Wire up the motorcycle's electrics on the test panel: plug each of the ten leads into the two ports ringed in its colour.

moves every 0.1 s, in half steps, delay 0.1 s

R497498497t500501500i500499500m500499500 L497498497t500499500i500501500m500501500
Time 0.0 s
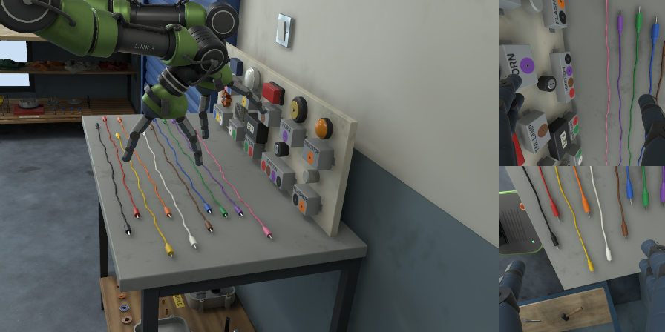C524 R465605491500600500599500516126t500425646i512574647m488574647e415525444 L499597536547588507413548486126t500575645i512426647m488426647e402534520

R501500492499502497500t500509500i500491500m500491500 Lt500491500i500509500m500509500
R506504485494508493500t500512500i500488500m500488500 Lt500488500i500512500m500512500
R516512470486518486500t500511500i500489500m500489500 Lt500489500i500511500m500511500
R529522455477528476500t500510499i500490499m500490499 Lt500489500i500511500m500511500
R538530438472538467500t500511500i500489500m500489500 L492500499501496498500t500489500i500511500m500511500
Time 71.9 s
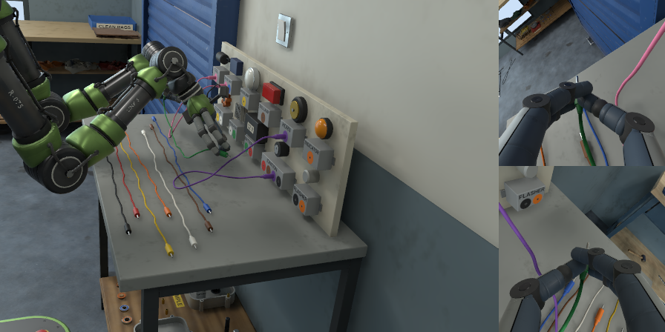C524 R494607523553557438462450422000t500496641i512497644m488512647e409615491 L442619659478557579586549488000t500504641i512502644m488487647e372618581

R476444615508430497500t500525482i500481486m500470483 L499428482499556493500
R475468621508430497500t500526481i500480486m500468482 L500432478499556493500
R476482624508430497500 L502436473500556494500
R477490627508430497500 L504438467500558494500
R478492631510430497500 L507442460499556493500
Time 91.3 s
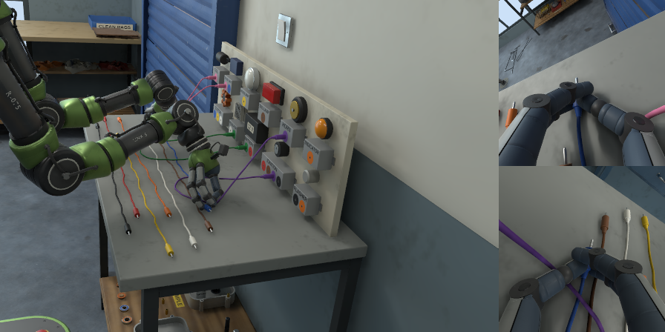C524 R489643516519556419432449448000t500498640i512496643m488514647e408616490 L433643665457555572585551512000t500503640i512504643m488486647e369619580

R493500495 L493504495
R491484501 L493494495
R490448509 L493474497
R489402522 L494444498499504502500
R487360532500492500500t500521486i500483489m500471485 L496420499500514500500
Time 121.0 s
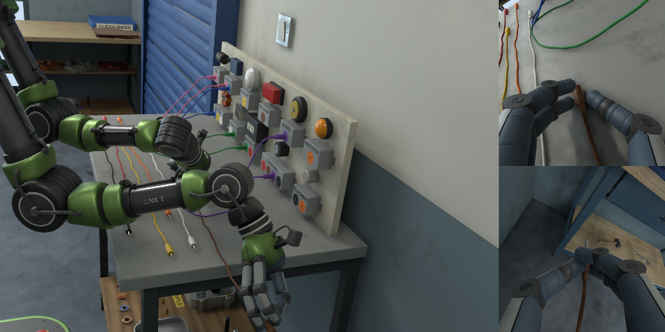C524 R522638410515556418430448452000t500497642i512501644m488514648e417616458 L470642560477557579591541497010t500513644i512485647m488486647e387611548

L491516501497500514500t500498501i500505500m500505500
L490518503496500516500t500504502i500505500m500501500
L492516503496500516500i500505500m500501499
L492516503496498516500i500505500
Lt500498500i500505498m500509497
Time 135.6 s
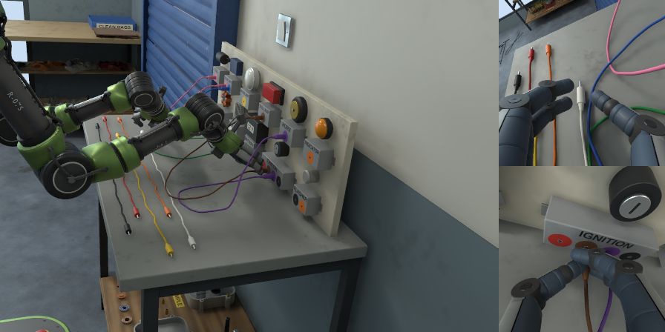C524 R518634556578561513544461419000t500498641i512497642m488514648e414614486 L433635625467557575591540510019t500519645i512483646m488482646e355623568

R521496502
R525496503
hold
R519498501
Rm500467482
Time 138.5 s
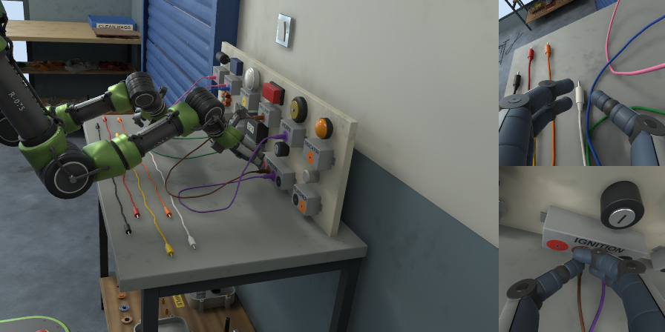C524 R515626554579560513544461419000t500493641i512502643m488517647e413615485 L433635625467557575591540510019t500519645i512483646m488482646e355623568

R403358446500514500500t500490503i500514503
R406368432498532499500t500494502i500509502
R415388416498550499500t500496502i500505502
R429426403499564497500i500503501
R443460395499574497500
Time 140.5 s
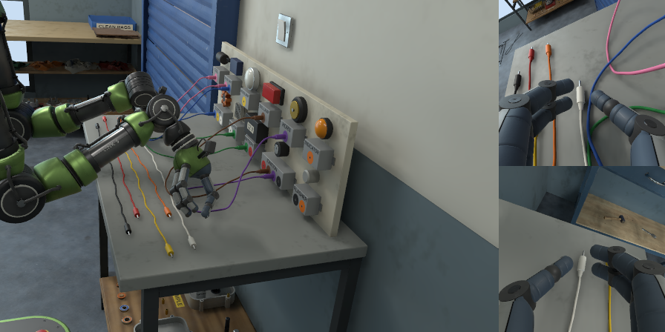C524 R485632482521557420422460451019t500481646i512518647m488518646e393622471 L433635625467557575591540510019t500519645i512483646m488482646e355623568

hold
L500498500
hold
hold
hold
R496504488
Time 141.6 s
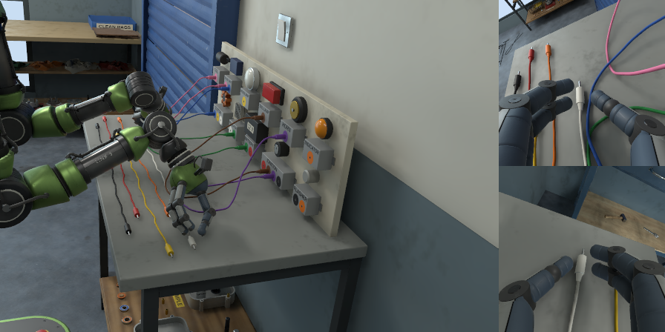C524 R484640478521557420423460451019t500481646i512518647m488518646e389623467 L433635625467557575591540510019t500519645i512483646m488482646e355623568

R497516497
hold
R498502499
Rt500499500
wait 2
R496506499500502504500t500504500i500495500m500495500
R494510500500502506500
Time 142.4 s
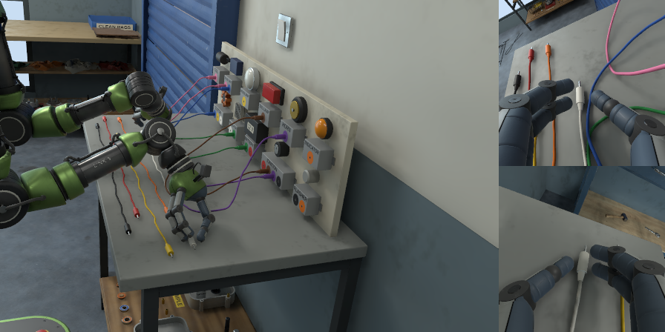C524 R484642477521557420422460451018t500482645i512518647m488518646e388623467 L433635625467557575591540510019t500519645i512483646m488482646e355623568

R494512498498500510500t500504500i500495500
R494514498496500511500t500503501i500495500m500495500
R494516498495500513500t500502501i500495500m500495500
R494516498496500516500t500497501i500495500m500501500
R495514496496500516500i500495500m500500499
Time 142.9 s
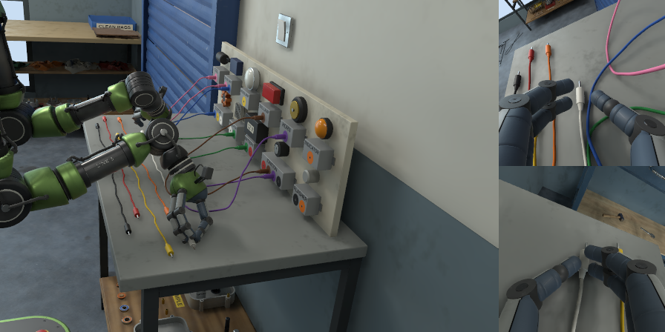C524 R484643478518556419425455452002t500492644i512510647m488513647e391623468 L433635625467557575591540510019t500519645i512483646m488482646e355623568

R495514496496500516500i500495500
Rt500508497i500491495m500486495
Rt500521488i500482489m500476489
Rt500528480i500476484m500468483
Rt500525482m500467482
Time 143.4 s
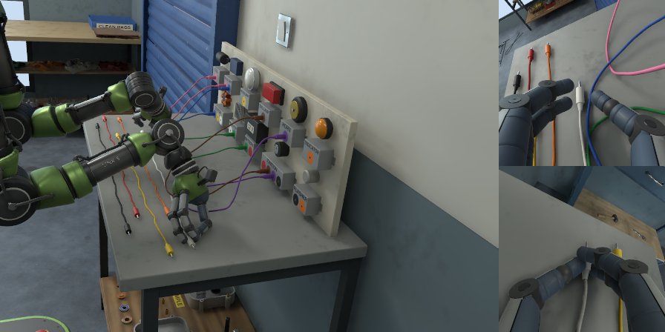C524 R484644478515555418428449453000t500497641i512502644m488514647e392623469 L433635625467557575591540510019t500519645i512483646m488482646e355623568

Rt500523484i500480488
Ri500482488m500466482
R497502492 L499492497
R499492487 L500482494
R506482468 L506468481
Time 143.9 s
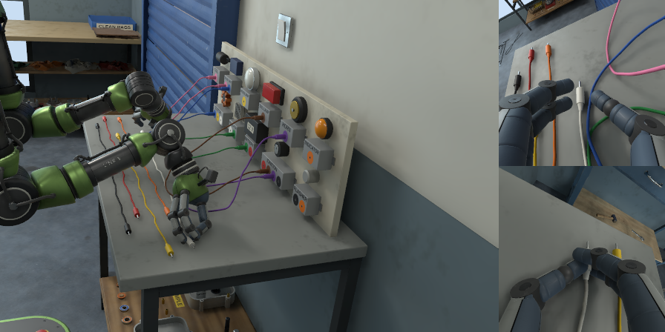C524 R483644477514555418429448453000t500498640i512499642m488514647e393623469 L433634625467557575591540510019t500519645i512483646m488482646e355623568

R518472445 L512454460
R526468424t500519489i500486492m500470485 L520450433
R529474410t500514493i500490494m500474488 L529456410
R532480405t500509497i500494497m500479491 L535466396500498500500
R532486403t500506498i500496498m500482492 L539480386
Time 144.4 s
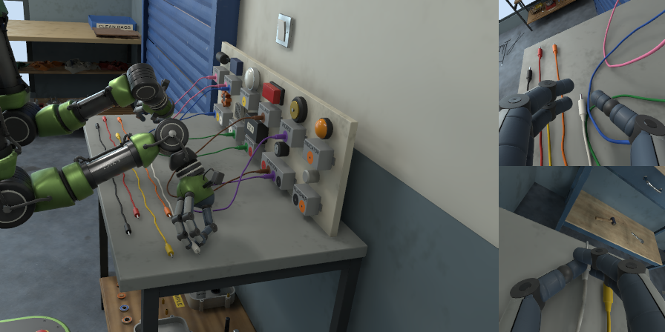C524 R488639463513556418429448453000t500497641i512500643m488513647e392623467 L438626612467557575591540510019t500519645i512483646m488482646e361622566

R533490401t500509496m500484494 L540492383
R533492401 L539502382
R533494401t500511495i500494497 L538514384
R533496401m500483493 L536524387
R532496403 L533534401
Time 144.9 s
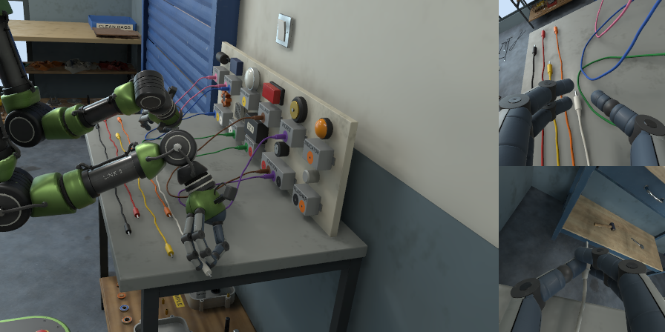C524 R495638443513556418429448453000t500497642i512501644m488514648e394623465 L446626589466557575591540511019t500519645i512483646m488482646e370620560

R530496409 L526540420
R527498422 L519540443
R519498443 L509536467
R510498463 L504526484
R503498482
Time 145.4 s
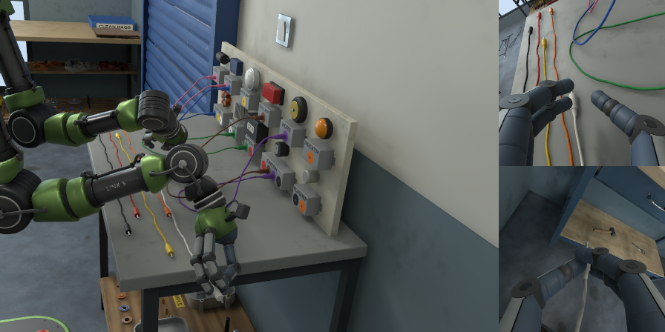C524 R500638429513556418429448453000t500497642i512501644m488514648e397622463 L450633577466557575591540511019t500519645i512483646m488482646e373618557

L498506499
hold
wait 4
R499498504 L497500503
hold
hold
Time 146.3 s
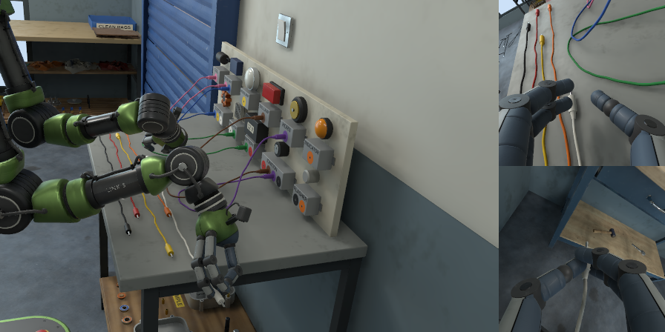C524 R501638427514555418429448453000t500497642i512501644m488514648e398622463 L450635577466557575591540511019t500519645i512483646m488482646e373618557

hold
L483504500500498500500
L469512496
L463524496
L467536497
L477536499
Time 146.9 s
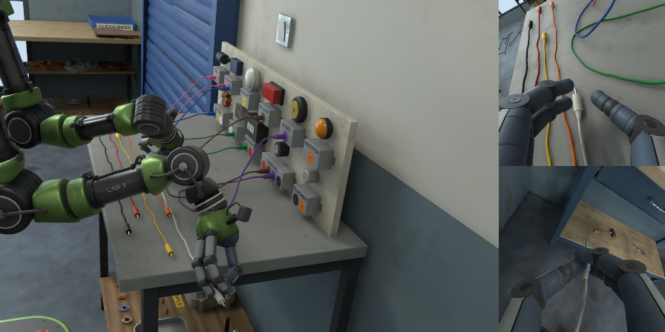C524 R501638428514555418429448453000t500497642i512501644m488514648e398622463 L446637577465557575591540512019t500519645i512483646m488482646e368620558

L487530499
L494518500
hold
hold
Lt500501501
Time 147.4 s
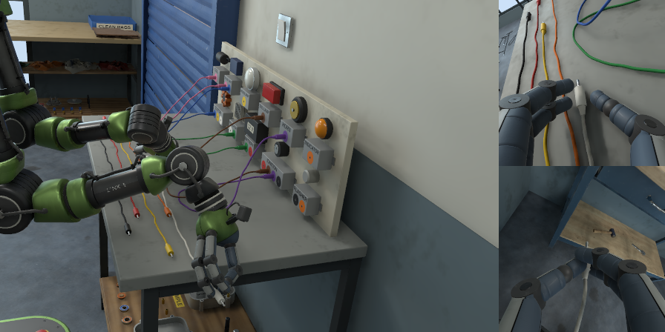C524 R501638428514555418429448453000t500497642i512501644m488514648e398622463 L444642576466557575591540512018t500518645i512483646m488482646e367620558

hold
Lt500502501
L496506500499498502500t500496500i500504500m500504500
L496510500498498506500
L494512500496500509500i500504500m500504500
L494514500496500511500t500497501i500504500m500504500
L494516500495500513500i500504500m500504500
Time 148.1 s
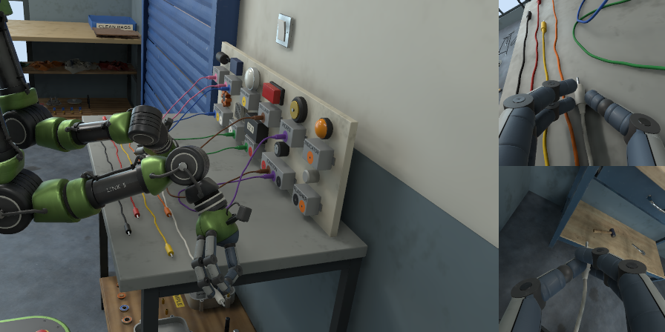C524 R501638428514555418429448453000t500497642i512501644m488514648e398622463 L444642576464556574590542512008t500511644i512487646m488486646e367620558

L494516500495500513500t500504502i500504500m500499500
L493516501494500515500i500504500
L493516501492500514500i500504500m500501499
L491516501493500512500i500504500
L491514501t500506503i500502500m500501500
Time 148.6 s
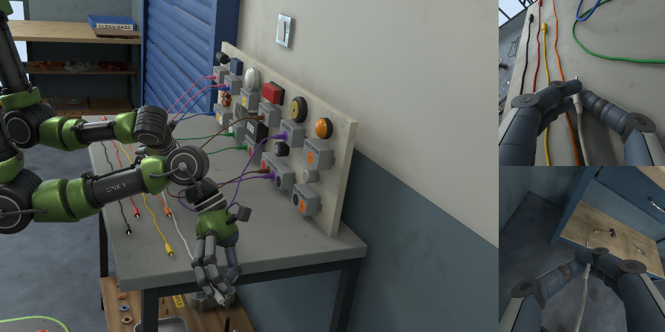C524 R501638428514555418429448453000t500497642i512501644m488514648e398622463 L444643576459555573586550510000t500506642i512493646m488485647e370619558

L491514501t500493497i500509496m500512496
Lt500481489i500519490m500523490
Lt500474481i500525484m500531484
Lt500475482i500523485
Li500520487
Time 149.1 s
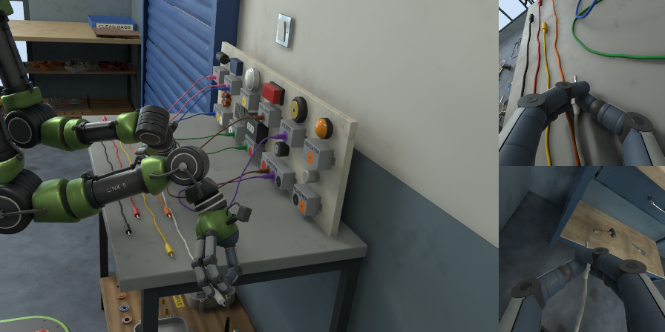C524 R501638428514555418429448453000t500497642i512501644m488514648e398622463 L444644576458555572585552509000t500501640i512501643m488484647e371619558

L493508501t500477484
L492498503
R497494501 L493484506
R496482509 L495454513
R494462519 L500420517t500479485i500517489m500530485
R491426538 L501396520501506498500t500483490i500513492m500526488
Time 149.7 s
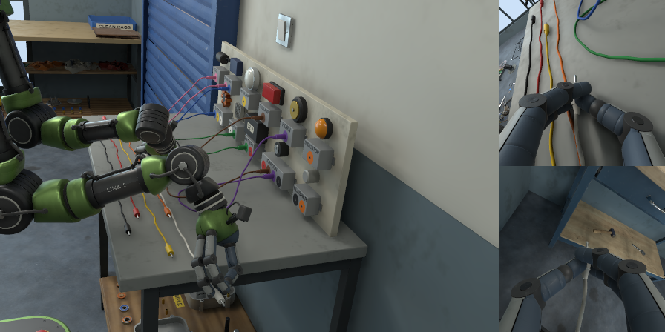C524 R501636428514555418429448453000t500497642i512501644m488514648e398622463 L443640577458555572585552509000t500501640i512502643m488485647e371619558

R491390555 L502384522501514498500t500488494i500509495m500521491
R488360573500498500500 L500380522501524498500t500493498i500504498m500516494
R486348589500496500500t500512493i500491495m500481491 L499382523499532497500t500493497
R485354613502488501500t500516491i500489494m500478490 L499390525500538496500i500506497
R484372636503480499500t500519488i500486492m500475488 L500398528500544496500
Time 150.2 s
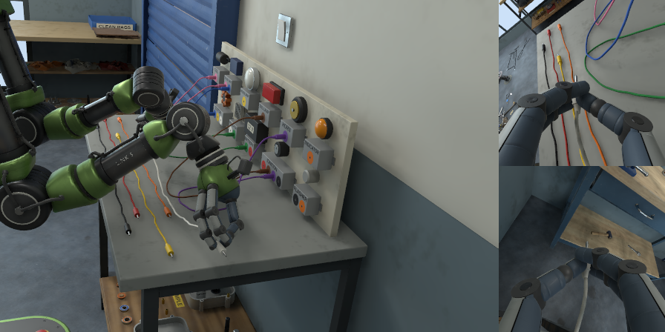C524 R499613441515555418429448452000t500497642i512501644m488514648e408620467 L444617581469557577586551497000t500502641i512499644m488485647e373618558

R486404658503470499500t500521486i500484490m500472486 L503408536500546494500
R487436673503462499500t500524484i500482489m500469484 L507418542500548494500
R488462680504456500500t500526481i500480487m500466482 L512430552500548494500
R488476680505450498500 L517442561500550494500
R484486679505446498500 L520456568499550493500
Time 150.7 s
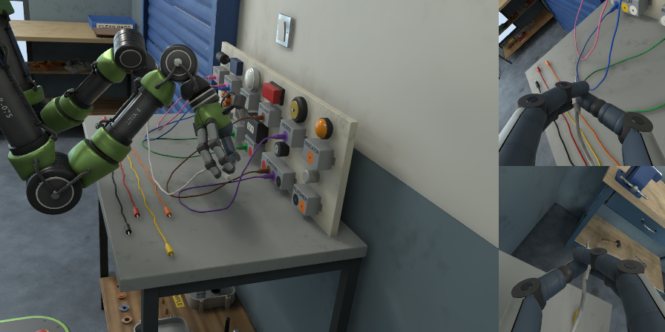C524 R498597473534557425442450436000t500498641i512498643m488514648e413617478 L447600589497558582583547469000t500502641i512499644m488485647e372619561

R481492676505442498500m500466481 L520468573499550493500
R477494672505438498500 L518476578499550493500
R471496669505436498500 L512484582500550494500
R466496665507436499500 L506486588500550494500
R463498664507436499500 L499488594500548494500
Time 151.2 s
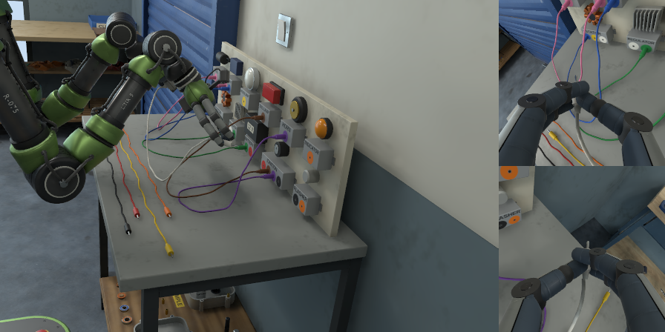C524 R496596505559558444468453418000t500498641i512498643m488514648e410616485 L452595603525558577571544444000t500502641i512499644m488485647e369620567

R461498663508436497500 L490490600499546493500
R460500665508436497500 L484490605498544495500
R460500665508438497500 L475492611500540496500
R459498667505438498500 L468492617500532496500
R460500669505440498500 L465494620500522496500
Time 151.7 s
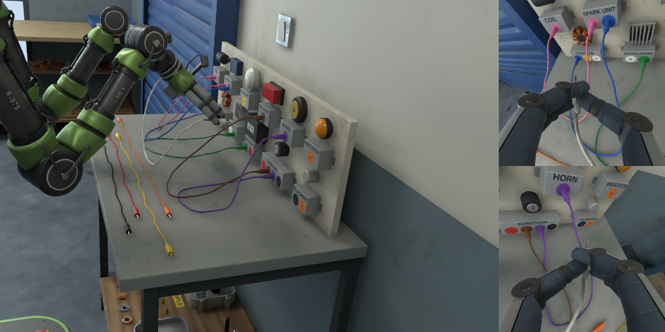C524 R488595543579558480509457410000t500498641i512498643m488514648e406615492 L450593625552557564549541423000t500502641i512499644m488485647e364620578

R460498671505444498500 L464494621
R460500676507448499500 L467494620
R459498678507454499500 L471498616
R460498682505462498500 L481504602502500501500
R461500685504470500500 L493512583
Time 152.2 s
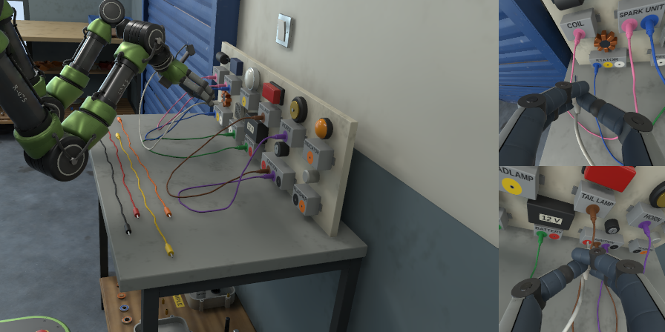C524 R481595579581557511540459418000t500498641i512498643m488514648e407610504 L445593650557557559544540419000t500502641i512499644m488485647e365618590

R463508685503478499500 L504514555
R468522681 L512514530
R484558664
R503598637502496501500 L506504502
R526636597 Lt500491496
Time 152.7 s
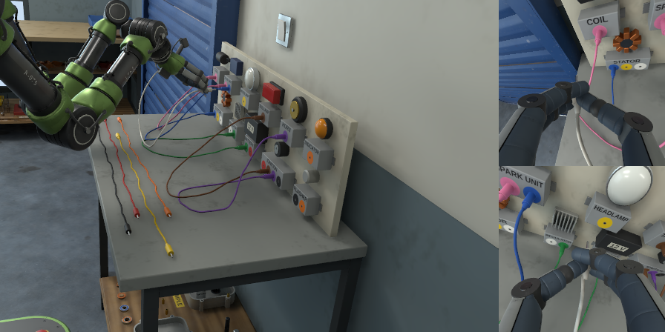C524 R475599613580557521549459423000t500498641i512498643m488514648e407601518 L445596659557557559544540420000t500502641i512499644m488485647e366617593

R543654560
R549648533
R551628518
R545592512
R538558507
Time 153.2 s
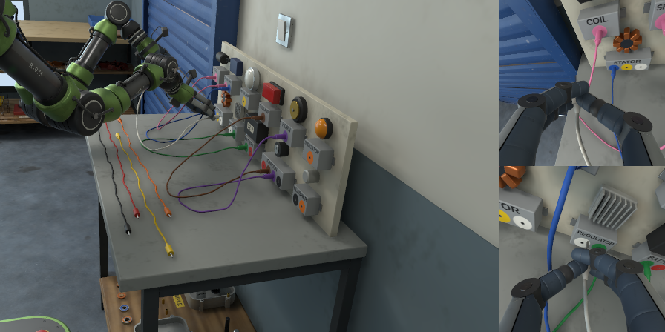C524 R483628628579557522550460423000t500498641i512498643m488514648e411594524 L446596659557557560544540420000t500502641i512499644m488485647e366617593

R525528503
Rt500524483i500483489m500468483
Rt500519488i500487492m500472486
Rt500514492i500491495m500477490
Rt500509495i500496497m500481492
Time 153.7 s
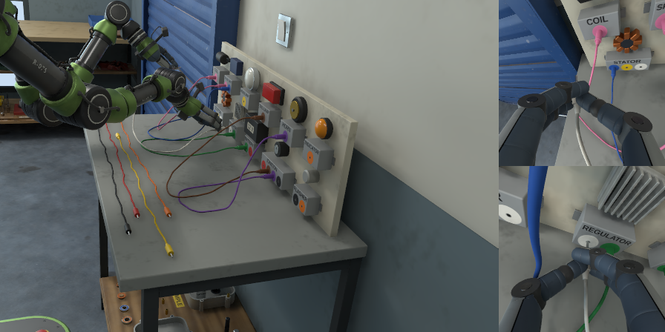C524 R487633629579557522550460423000t500498641i512498643m488514648e413592525 L446596659557557560544540420000t500502641i512499644m488485647e366617593

Rt500509496m500482492
hold
L500498496
R500498494 L500496494
hold
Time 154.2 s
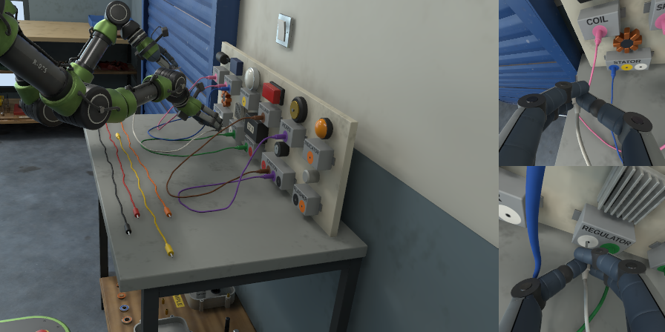C524 R487633629579557522550460423000t500497642i512500644m488514648e413592525 L446596659557557560544540420000t500502641i512499644m488485647e366617592

hold
hold
hold
R500500500499506502500
R500502500498512506500
R501502503497516507500
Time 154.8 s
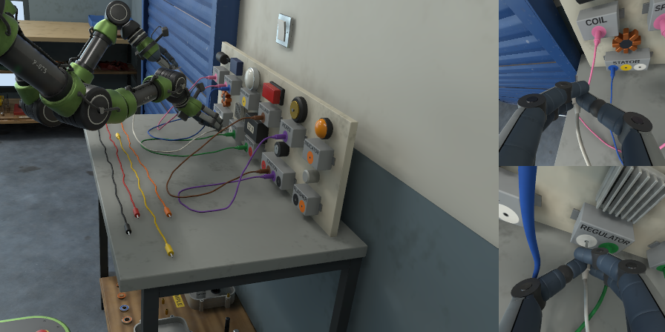C524 R487634628579557521550460423000t500497642i512500644m488514648e413592525 L446596659557557560544540420000t500502641i512499644m488485647e366617592

R501500503496516509500
R505498504497512507500
R507498503
R508498501
R509498499
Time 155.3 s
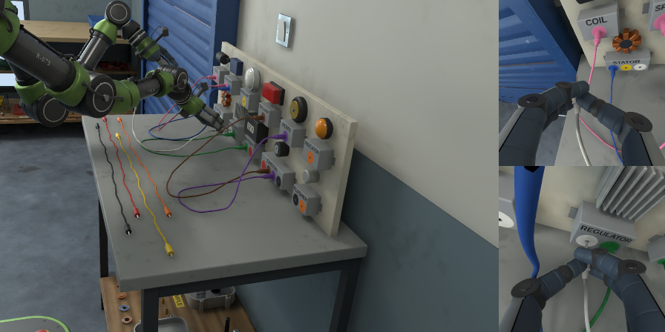C524 R488634629578561513545461420000t500497642i512500644m488514648e415586530 L446596659557557560544540420000t500502641i512499644m488485647e366617592

hold
hold
Rt500512494i500492496m500480492
Rt500515492i500489494m500477490
Rt500518489i500487492m500475488
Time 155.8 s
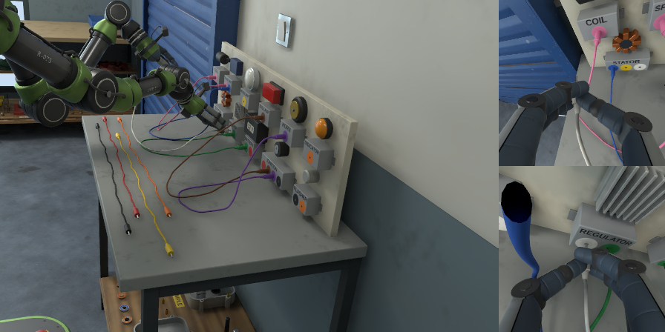C524 R489634629578562513544461419000t500497642i512500644m488514648e415584531 L446596659557557560544540420000t500502641i512499644m488485647e366617592

Rt500521486i500484490m500472485
R503496497t500525482i500481488m500468482
R507496499t500526481i500481487m500466481
R511496500
R515498500i500482488
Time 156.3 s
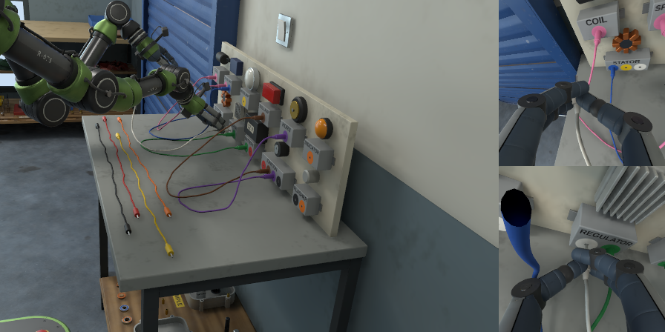C524 R490634630578562513545461419000t500498641i512497642m488514648e416583531 L446596659557557560544540420000t500502641i512499644m488485647e366617592

R517498500
R518496499
R520496499
R522496500
R522496500
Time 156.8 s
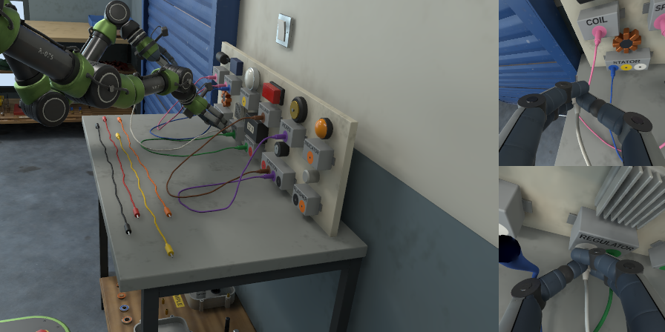C524 R492634630577562513545461419000t500498641i512497642m488514648e418580533 L446596659557557560544540420000t500502641i512499644m488485647e366617592

hold
hold
hold
hold
R506494496
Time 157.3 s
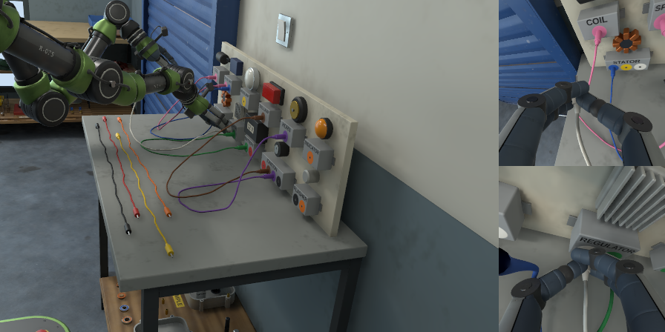C524 R492635631577562513545461420000t500498641i512497642m488514647e418579533 L446596659557557560544540420000t500502641i512499644m488485647e366617592

R498494495
R493496495
hold
R500496496
R505494498
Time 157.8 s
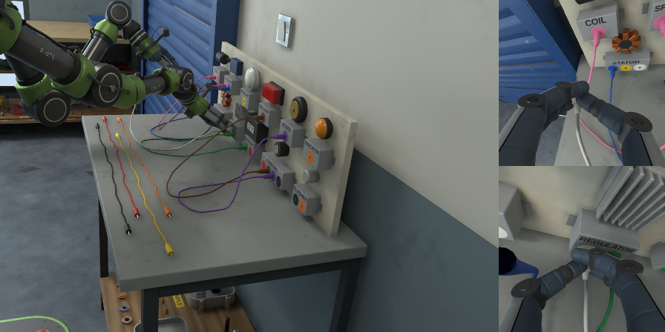C524 R492634630578562513544461419000t500498641i512497642m488514648e417581532 L446596659557557560544540420000t500502641i512499644m488485647e366617592

hold
hold
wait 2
R503496497t500523485i500486491m500470484
R501494496t500508495i500499498m500482492
R492484493t500490503i500515503m500498498
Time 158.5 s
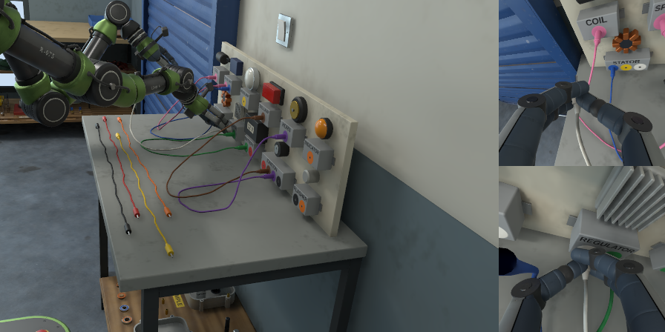C524 R492634631577562513545461419000t500498641i512497642m488514648e417580533 L446596659557557560544540420000t500502641i512499644m488485647e366617592

R479468487t500483504i500519504m500504499
R455438478t500485504m500505499
R431408464i500510502 L498498495
R417378450 L504498491
R413362437501504498500 L510498485500502500500
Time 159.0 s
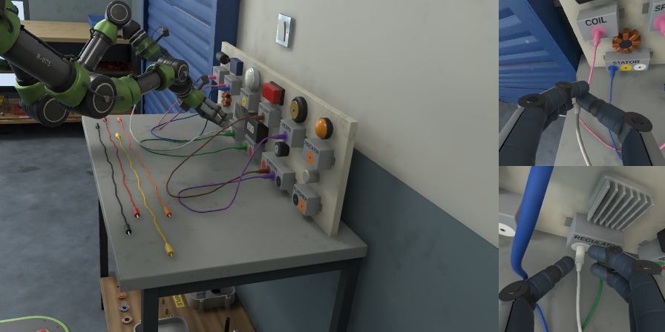C524 R487627628577562513545461419017t500482645i512516646m488517646e413588528 L446596659557557560544540420000t500502641i512499644m488485647e366617592

R417364417501510498500 L527498474500504500500
R424380394500520500500 L539498466500506500500
R441416369498534499500 L551502458500512500500
R458454352498548499500 L557508454500516500500
R475490348497560497500 L559520455500520500500
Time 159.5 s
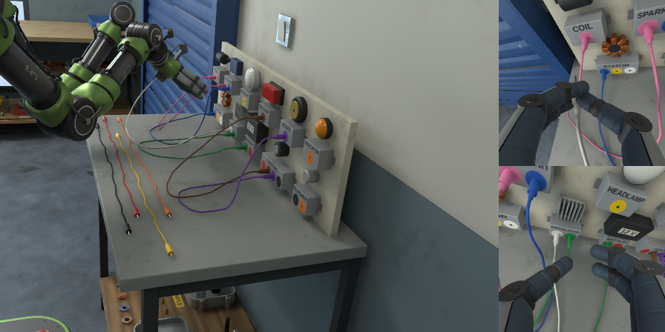C524 R471602612579561507538461416019t500481645i512518647m488518646e405599521 L452596654559557558542540418000t500502641i512499644m488485647e368617591

R488512353497566497500 L559530461500524500500
R496524360497570497500 L553542470500526500500
R498530366499572497500 L548552478500526500500
R499530368499574497500 L542560487500526500500
R500530371499574497500 L537566493500524500500
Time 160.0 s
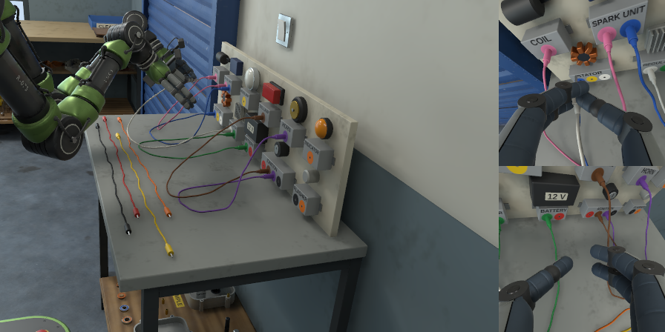C524 R468604580574560470495460408020t500481645i512518647m488518646e399608510 L464604647568557547527540412000t500502641i512499644m488485647e370616590

R502530371497574497500 L530570499500522500500
R503532370497574497500 L526574504499518497500t500490495m500516494
R502532365498574495500 L526576506501514498500
R503534359497572497500 L525578508500508500500t500492496m500517493
R501538352497566497500 L526576506
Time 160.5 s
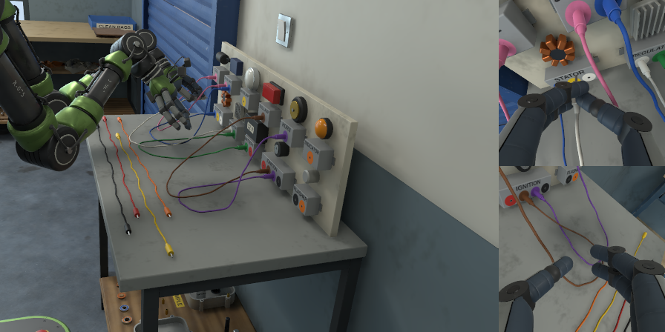C524 R467611553551558437450460423020t500481645i512518647m488518646e400612504 L471619647574557537515540410000t500502641i512499644m488484647e369617590

R500546345499560497500 L527574507
R499564347499548497500 L527562507
R498580353499534497500 L527550509
R498588376498520499500 L522530509
R496588402 L517516507
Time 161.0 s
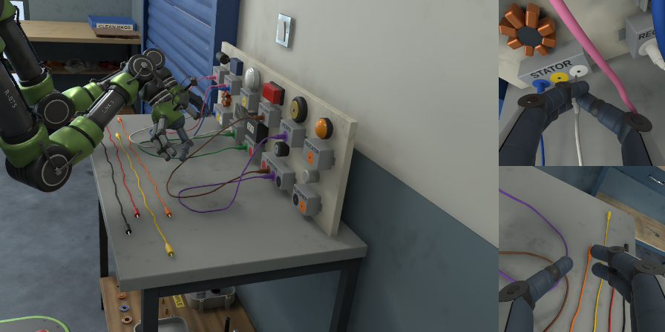C524 R467623523527557422426460445020t500481645i512518647m488518646e397619487 L477632649574557536514540409000t500502641i512499644m488484647e371616590

R496570434
R498552456
R499530476 L501500498
hold
hold
